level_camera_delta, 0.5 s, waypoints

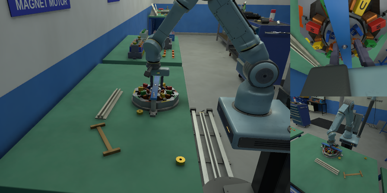R 41 411 1009, 0 100 0, 99 0 -11, 37. Base. Camera 498, 0 43 90, 100 -1 0

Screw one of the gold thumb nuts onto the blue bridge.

R495473491500490500500
